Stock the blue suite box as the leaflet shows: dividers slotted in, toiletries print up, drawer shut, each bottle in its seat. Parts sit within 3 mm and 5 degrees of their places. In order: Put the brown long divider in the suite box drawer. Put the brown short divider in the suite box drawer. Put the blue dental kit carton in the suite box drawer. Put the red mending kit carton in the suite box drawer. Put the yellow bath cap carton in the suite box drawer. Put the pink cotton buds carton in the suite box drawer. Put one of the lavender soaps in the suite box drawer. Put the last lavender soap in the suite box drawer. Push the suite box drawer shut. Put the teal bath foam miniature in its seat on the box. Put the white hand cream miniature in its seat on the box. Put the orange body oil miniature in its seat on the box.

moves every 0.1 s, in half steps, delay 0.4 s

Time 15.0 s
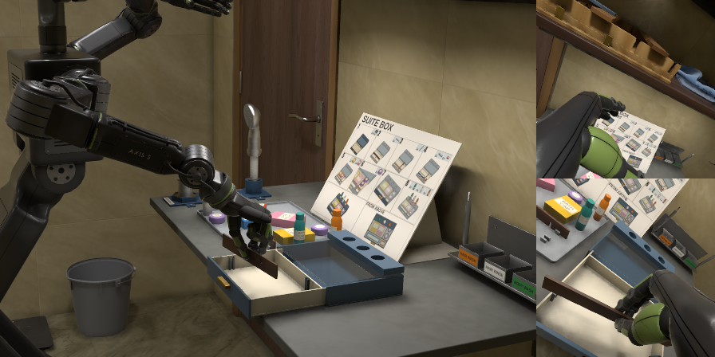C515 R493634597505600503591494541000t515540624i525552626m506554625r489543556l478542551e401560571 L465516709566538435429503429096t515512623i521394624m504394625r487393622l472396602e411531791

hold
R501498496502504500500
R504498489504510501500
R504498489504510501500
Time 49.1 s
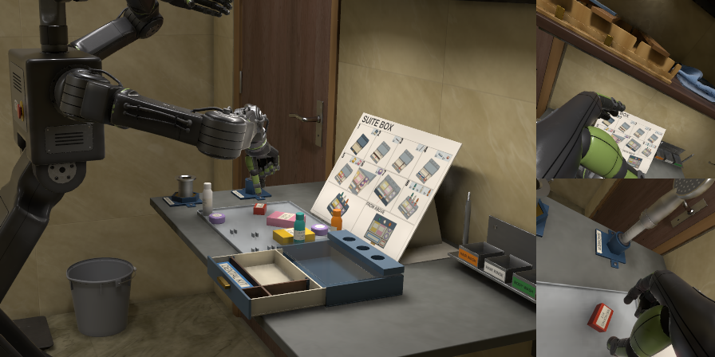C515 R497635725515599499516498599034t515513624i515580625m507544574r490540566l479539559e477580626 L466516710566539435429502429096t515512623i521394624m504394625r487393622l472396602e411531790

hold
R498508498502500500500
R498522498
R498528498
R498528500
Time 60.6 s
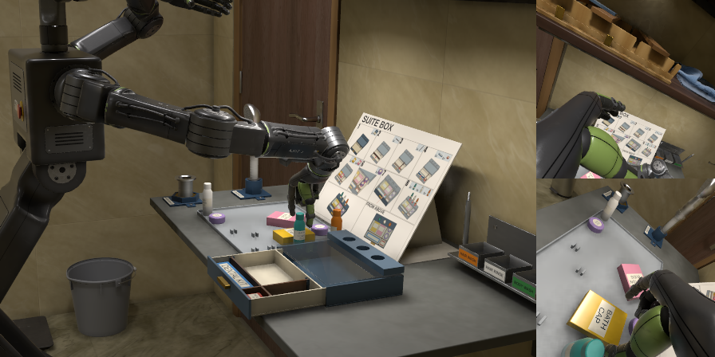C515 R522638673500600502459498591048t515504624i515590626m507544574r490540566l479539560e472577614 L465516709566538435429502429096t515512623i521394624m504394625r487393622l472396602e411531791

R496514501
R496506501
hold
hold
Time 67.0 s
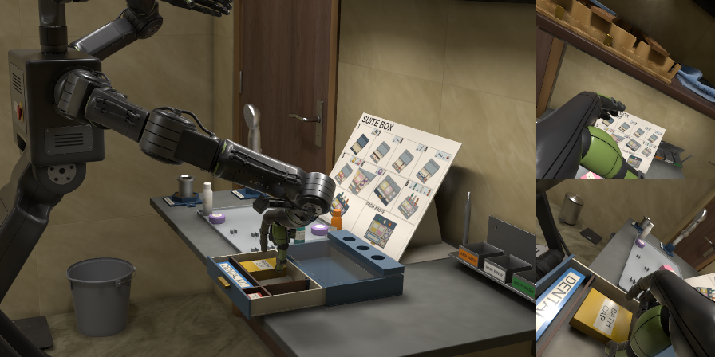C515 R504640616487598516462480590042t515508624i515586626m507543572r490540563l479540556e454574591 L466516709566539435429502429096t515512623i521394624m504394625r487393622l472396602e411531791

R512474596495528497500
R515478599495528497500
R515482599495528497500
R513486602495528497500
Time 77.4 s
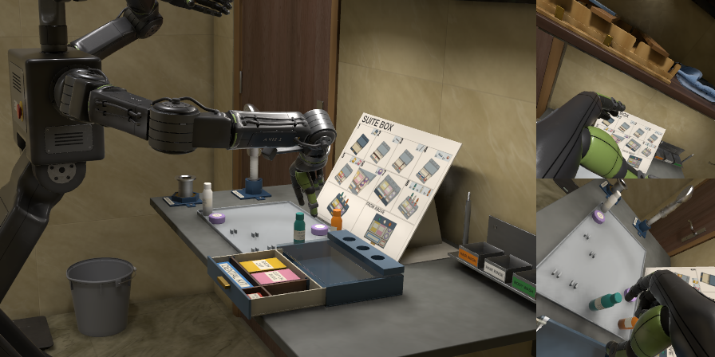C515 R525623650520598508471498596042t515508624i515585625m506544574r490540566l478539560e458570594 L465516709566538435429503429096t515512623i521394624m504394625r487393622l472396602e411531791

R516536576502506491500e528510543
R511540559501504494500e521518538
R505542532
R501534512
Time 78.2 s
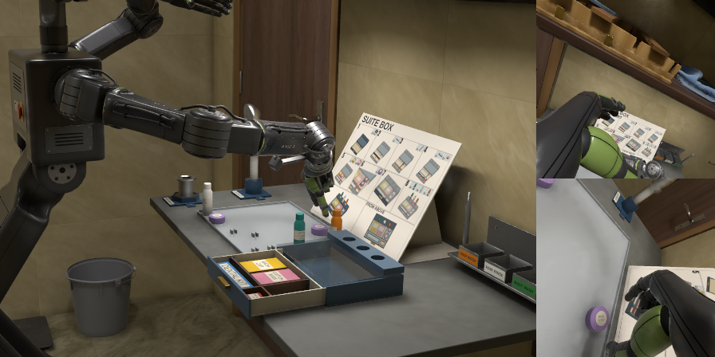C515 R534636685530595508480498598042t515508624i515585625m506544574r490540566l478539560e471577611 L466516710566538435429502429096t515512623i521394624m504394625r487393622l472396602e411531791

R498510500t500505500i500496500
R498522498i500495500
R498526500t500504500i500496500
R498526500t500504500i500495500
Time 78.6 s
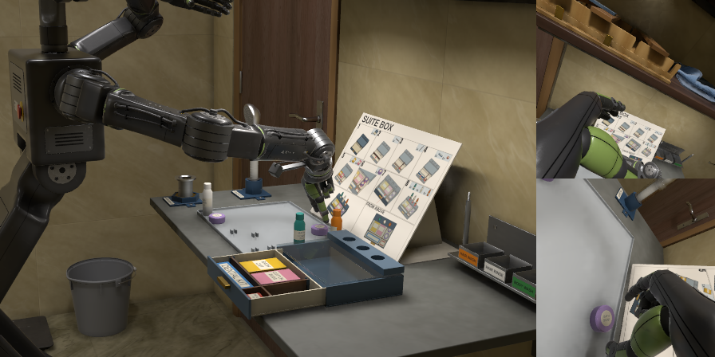C515 R534639685530595508480498598042t515508624i515585625m506544574r490540566l478539560e471578612 L465516709566539435429503429096t515512623i521394624m504394625r487393622l472396602e411531790

R496520501t500499500i500499500
R496514501t500499500i500501500
R496506501t500499500
hold
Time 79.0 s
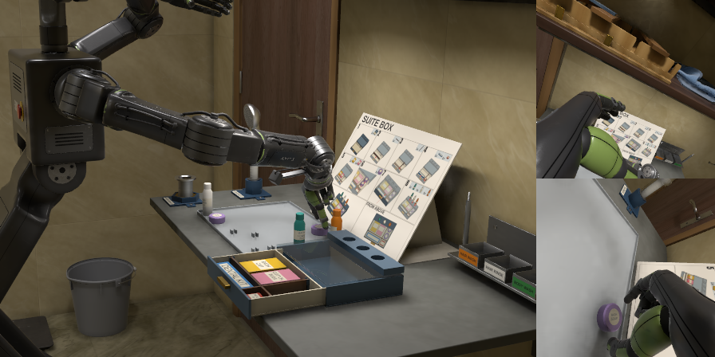C515 R535644685530595508480498598035t515513624i515581625m506544574r490540566l478539560e471580613 L466516709566539435429502429096t515512623i521394624m504394625r487393622l472396602e411531791

hold
hold
hold
R498498500t500505500i500495500
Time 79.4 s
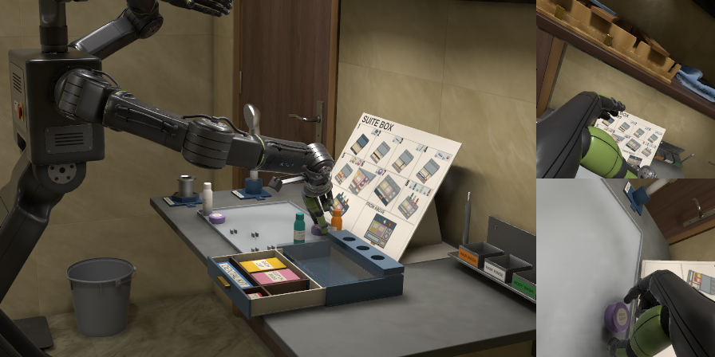C515 R534647685530595508480498598035t515513624i515581625m506544574r490540566l478539560e471582613 L465516709566539435429502429096t515512623i521394624m504394625r487393622l472396602e411531791

R498500500
Rt500505500i500495500
Rt500504500i500495500
Rt500504500i500495500
Rt500504500i500495500
Rt500501500i500499500
R498496500t500503499i500496499
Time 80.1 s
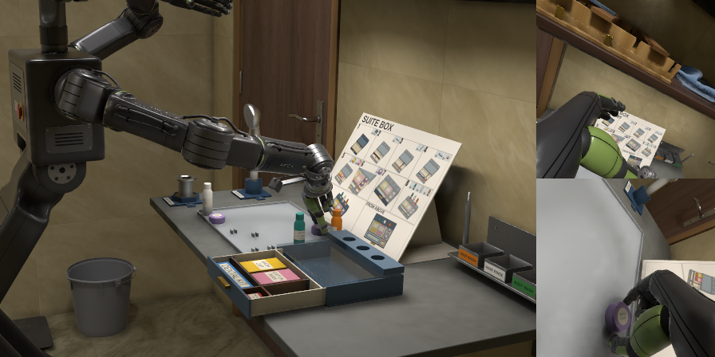C515 R534647685530595508480498598028t515517624i515576625m506544574r490540566l478539560e471582614 L465516709566539435429502429096t515512623i521394624m504394625r487393622l472396602e411531791

R498484500t501508498i501491498m500500498r500500498l501501498
R498470502t501511498i502488498m500500497r500500497
R496450501m500500497l501500497
R495434497t500511498i501489498m500500497r500500497l501500497
R493428471500498498500m500500497r500500497e489464472
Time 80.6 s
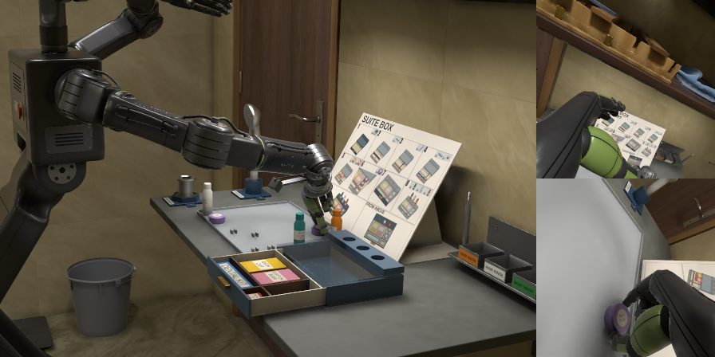C515 R534647685530595508480498598024t515519624i515573625m506544574r490540566l478539560e471582614 L465516709566539435429502429096t515512623i521394624m504394625r487393622l472396602e411531791

R489430443t501512498m500500497r500500497l500500498e483466461
R484442420498496500500m500500497r500500497l500500498
R479456408498494500500
R477468401498494500500m500500497r500501497l500501498
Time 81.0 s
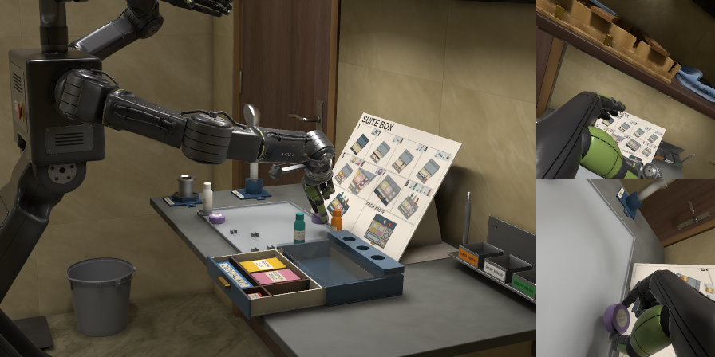C515 R534638685530595508480498598023t515520624i516571625m507544570r490540563l479539556e471579611 L466516709566539435429502430096t515512623i521394624m504394625r487393622l472396602e411531791

R475476401498494500500
R475482399498494500500m500500497l500501498
R475488399498494500500
R473492400498496500500m500501498r500501499l500501499
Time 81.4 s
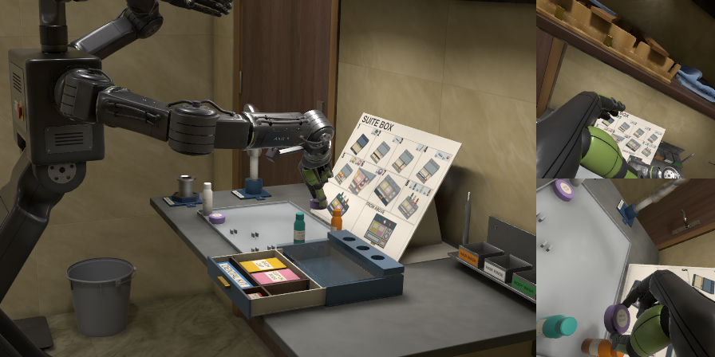C515 R531626668531595508477499597023t515520624i515571625m507544567r490540559l479540554e464572600 L465516709566538435429503430096t515512623i521394624m504394625r487393622l472396602e411531791

R472496398498496500500
R470500398498494500500
R471502400498494500500r499501499
R471506400498494500500
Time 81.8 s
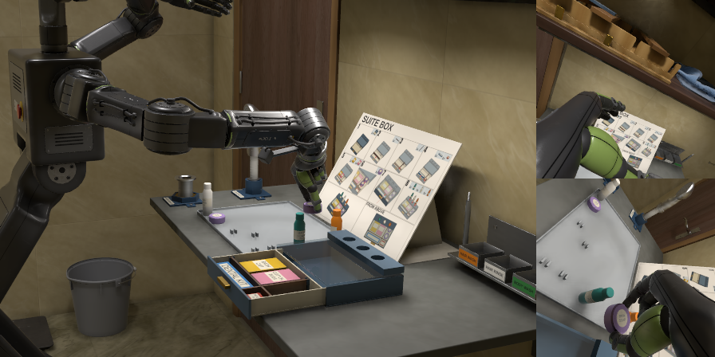C515 R526622645531595509472500596023t515520624i515571625m507544563r490541557l478541552e454570590 L465516709566538435429502429096t515512623i521394624m504394625r487393622l472396602e411531791

R471510400498494500500
R471514400498494500500
R471516400498496498500
R469520400496496499500
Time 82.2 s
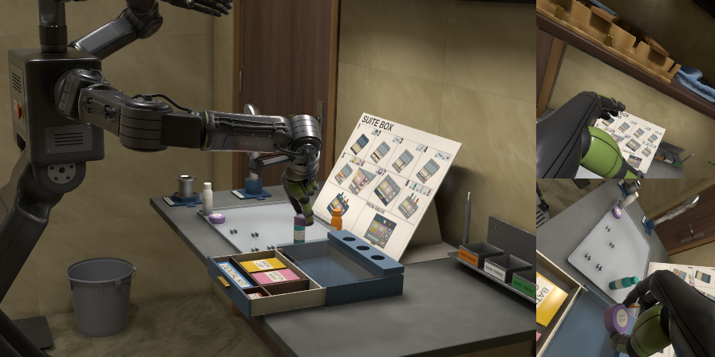C515 R520622623531595509468501595023t515520624i515571625m507545562r490542556l478541551e445567583 L465516709566539435429503430096t515512623i521394624m504394625r487393622l472396602e411531791

R470524404496496501500
R472526416498496500500
R478528431498496500500
R485530454
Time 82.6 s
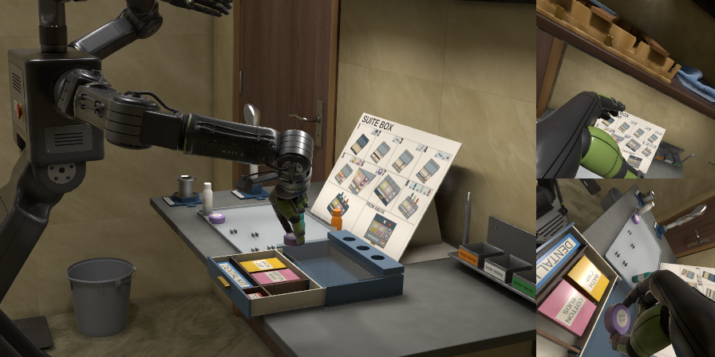C515 R514626600531595510465502593023t515520624i515571625m507545562r490542556l478542551e440565580 L465516709566539435429502429096t515512623i521394624m504394625r487393622l472396602e411531791

R491528478
R494516493
R496502499498498498500
hold
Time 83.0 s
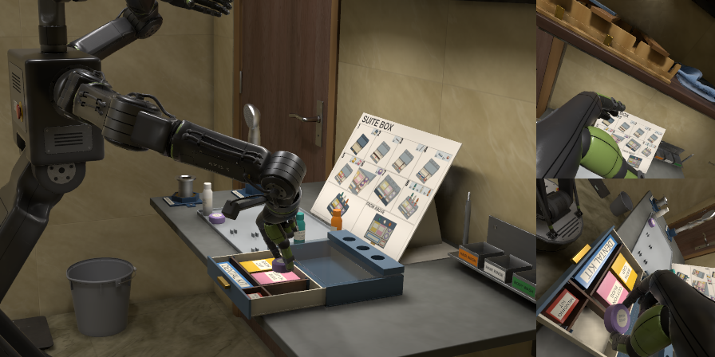C515 R509632581530595509462503592023t515520624i515571625m507545562r490542556l478542551e441566581 L465516709566539435429503429096t515512623i521394624m504394625r487393622l472396602e411531791

hold
R497504505500502502500t501510499i501490498r500501500
R497512507499502506500t501508499i501492499
R497514507t501506499i501494499m500500501
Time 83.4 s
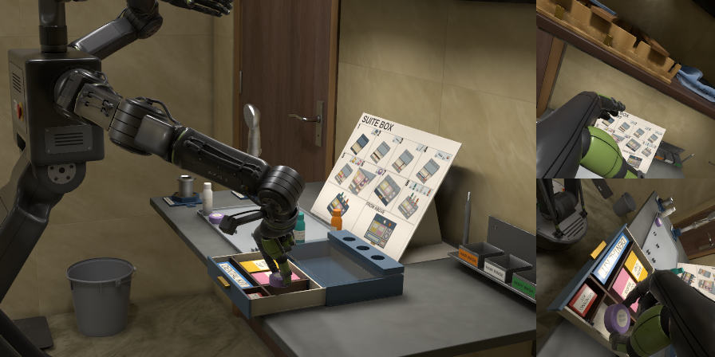C515 R508636578530595509461504592023t515520624i515571625m507545562r490542556l478542551e442568582 L466516709566539435429502429096t515512623i521394624m504394625r487393622l472396602e411531791

R497510503t500506499i501495499m500500502r500500501
R496504501t500505499l501500501
Rt500504499i500496499m500499503r500499502l501499502
Rr500499502
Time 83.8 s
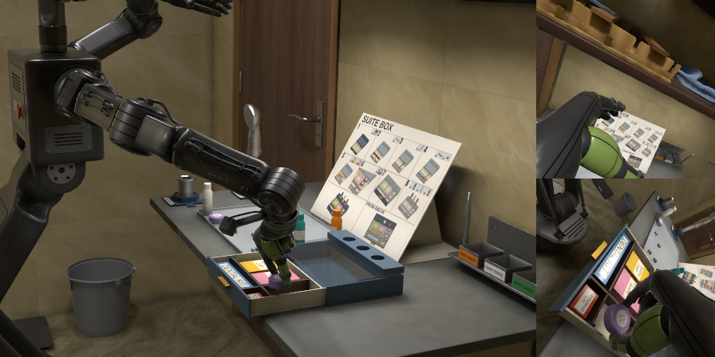C515 R508638578529595508461503592024t515520624i515572625m507545562r490542556l478542551e443569582 L465516709566538435429503429096t515512623i521394624m504394625r487393622l472396602e411531791

Rt500504500m500499503r500499502l500499502
Rt500503500i500497500m500500501r500500501
Rt500501500i500499500m500500499r500500499l500501500
Rt500499500i500501500l500501499
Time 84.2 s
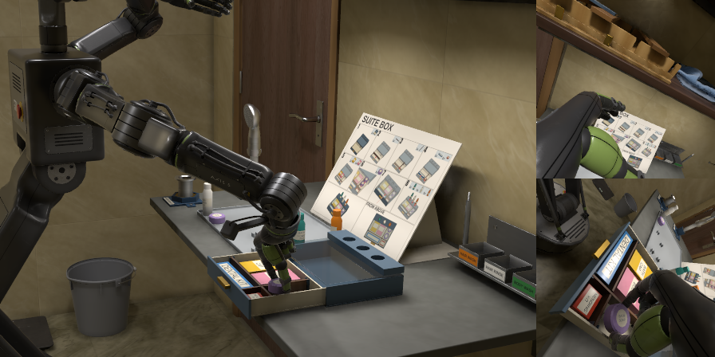C515 R508640578528596508461503592024t515520624i515572625m507545565r490542557l479541552e444569583 L465516709566539435429502429096t515512623i521394624m504394625r487393622l472396602e411531791

Rt500497500i500503500
Rt500495500i500505500
Rt500494500i500507500m500500504r500500502l500500502
R497494503t500496500m500500506l501498505
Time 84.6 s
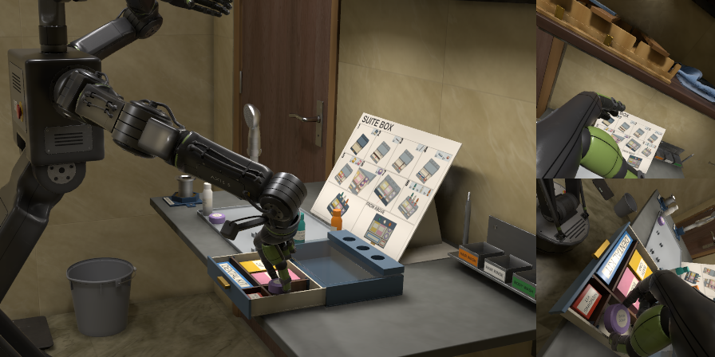C515 R508640578528596508461503592024t515519624i515572625m507544567r490541559l478541554e444569583 L465516709566539435429502429096t515512623i521394624m504394625r487393622l472396602e411531791

R497482503m500500506r500499506
R497470503m500500505l500499502
R491460516r500499505l500500502
R488454536502500500500r500500502
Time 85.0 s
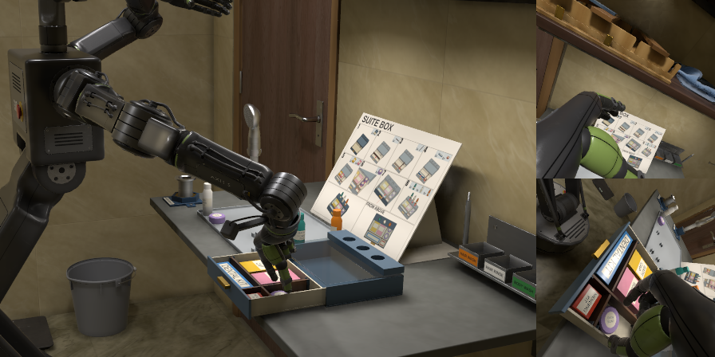C515 R508640579528596508461503592031t515514624i515578625m507544566r490541558l478541553e444569583 L465516709566539435429502429096t515512623i521394624m504394625r487393622l472396602e411531791

R479456560r500500502
R470462585502498500500l501500501
R467468598
R466474602
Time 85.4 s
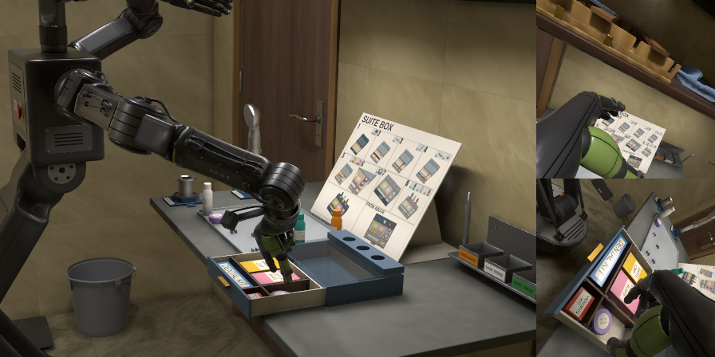C515 R508634580528596508461503592035t515513624i515580625m507544573r490540564l478539558e441567581 L466516709566539435429502429096t515512623i521394624m504394625r487393622l472396602e411531791

R466480604504498499500
R466484604
R466488604
R466490604502498502500
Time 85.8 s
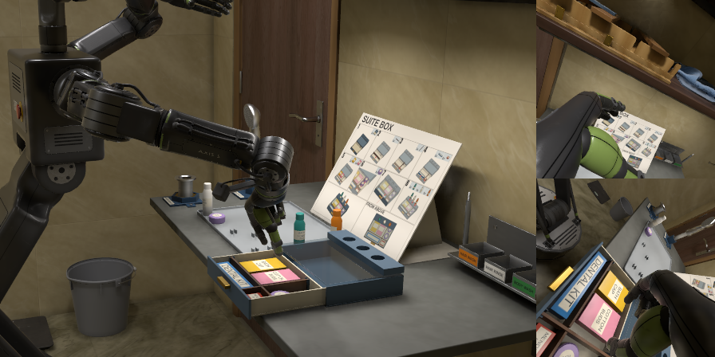C515 R502626597528596509460503592035t515512624i515580625m507544574r490540566l479539559e431561576 L465516709566538435429503429096t515512623i521394624m504394625r487393622l472396602e411531791

R467494606
R467496606504498499500
R466498604504498499500
R466500602
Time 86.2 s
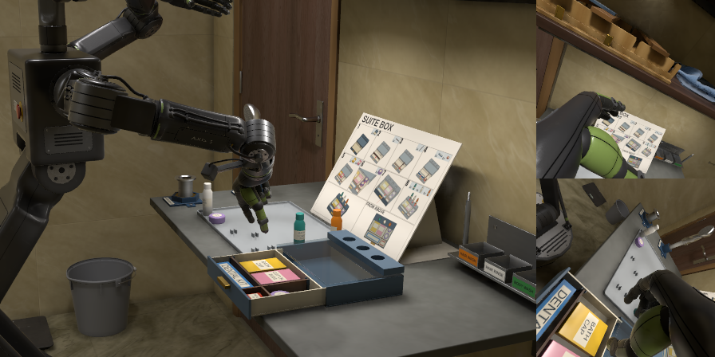C515 R496623620528595510460502591035t515512624i515580625m507544574r490540566l479539559e426558575 L465516709566539435429502429096t515512623i521394624m504394625r487393622l472396602e411531791

R465502605502498500500
R466504604504498499500
R466508604
R466510604502498502500
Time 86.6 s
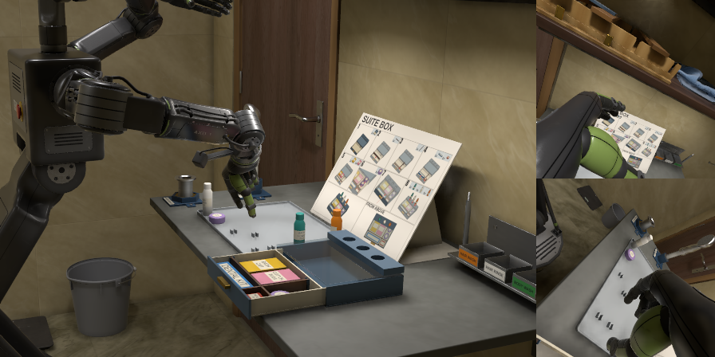C515 R489623643528595512458501591035t515512624i515580625m507544574r490540566l479539559e429559576 L465516709566539435429502429096t515512623i521394624m504394625r487393622l472396602e411531791

R466512604
R466516602502498500500
R466522600e566542555
R467526596502498500500
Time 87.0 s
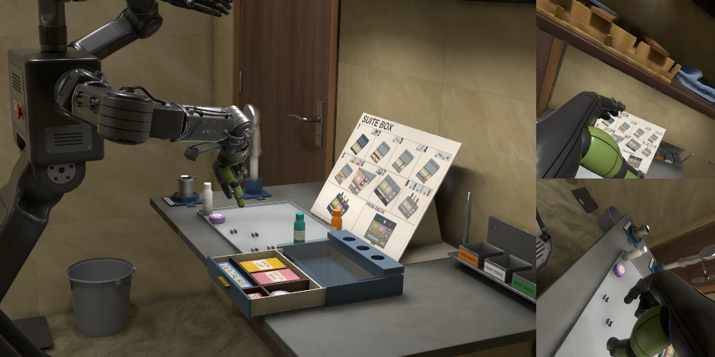C515 R482625666528595513457500590035t515512624i515580625m507544574r490540566l479539559e439564580 L465516709566539435429502429096t515512623i521394624m504394625r487393622l472396602e411531791

R471526587
R475532569502500500500
R483532543
R492530518
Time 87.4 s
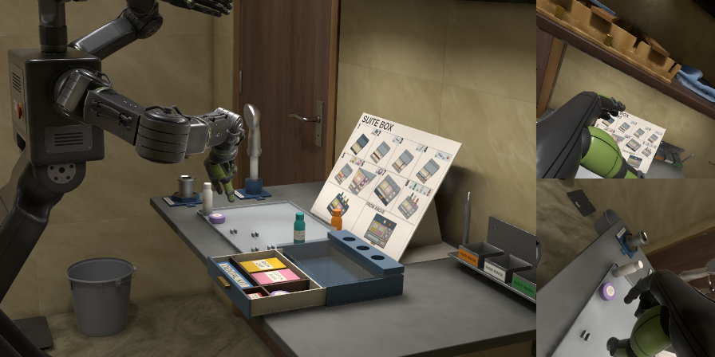C515 R475629689527595514456499590035t515512624i515580625m507544574r490540566l479539559e454575591 L466516709566539435429502429096t515512623i521394624m504394625r487393622l472396602e411531791

R495518505
hold
hold
hold
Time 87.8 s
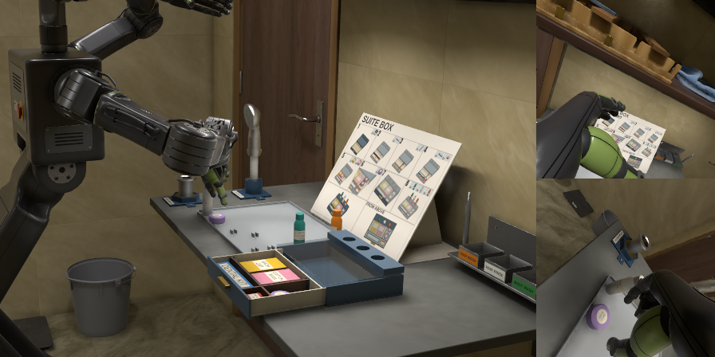C515 R471636704527595515455498590035t515512624i515581625m507544574r490540566l479539559e463583602 L466516710566539435429502429096t515512623i521394624m504394625r487393622l472396602e411531791

R498510502
R500522502500498500500
R498528500
R498528500
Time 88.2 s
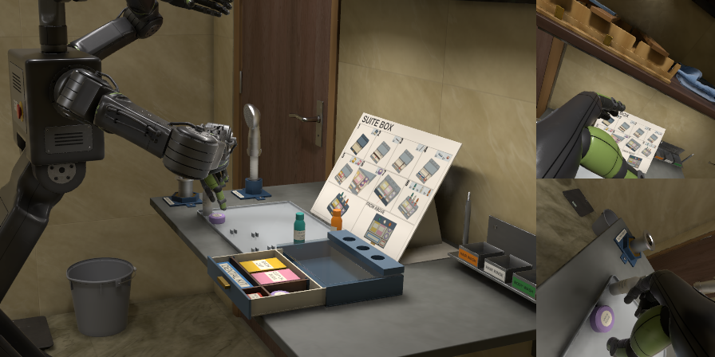C515 R470639705527595516456498590035t515512624i515581625m507544574r490540566l479539559e463584603 L465516709566539435429503429096t515512623i521394624m504394625r487393622l472396602e411531790

R498524500
R496516501
hold
R498500500
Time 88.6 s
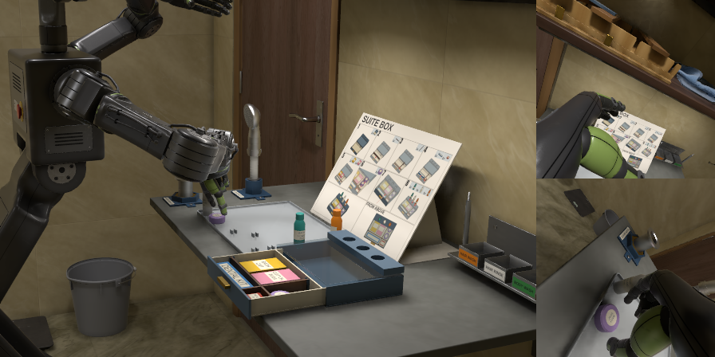C515 R471643705527595516455498589035t515512624i515581625m507544574r490540566l479539559e463586603 L466516709566539435429502429096t515512623i521394624m504394625r487393622l472396602e411531791

hold
hold
hold
hold
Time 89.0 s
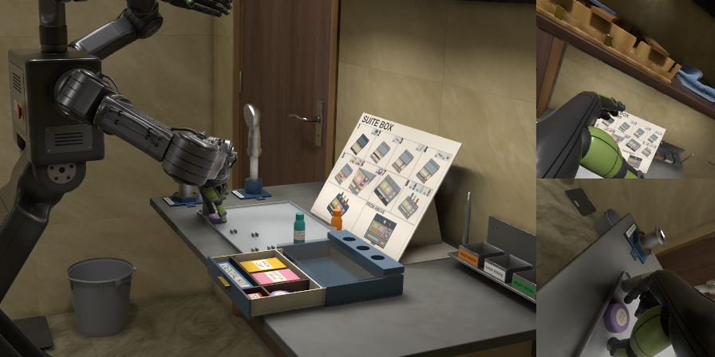C515 R471647705527595516455498589035t515512624i515581625m507544574r490540566l479539559e463588604 L465516709566539435429502429096t515512623i521394624m504394625r487393622l472396602e411531791

R498498500
R500498500
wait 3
R494498499t500505500i500495500
R494500499
Rt500505500i500495500
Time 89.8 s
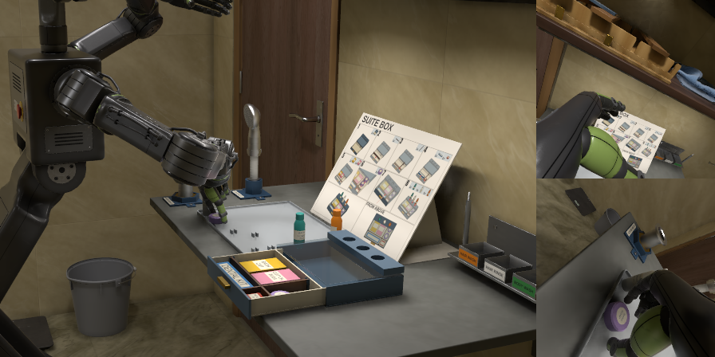C515 R471647705527595516455498589035t515512624i515581625m507544574r490540566l479539559e463588604 L465516709566539435429502429096t515512623i521394624m504394625r487393622l472396602e411531791

Rt500504500i500495500
R496498501t500504500i500495500
Rt500504500i500495500
Rt500499500i500499500
R498496500t500504499i501495499r500500499
